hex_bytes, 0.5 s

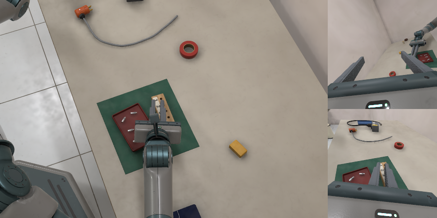R -7 1455 793, -1 48 88, 100 5 -2, 15. L -126 1194 1166, 77 7 -64, -63 29 -72, 128. Camera 1514, 1 88 47, 100 -1 0

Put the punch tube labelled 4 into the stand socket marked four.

7EB62A7AD84D3BE831E2E8008007FF800800800000
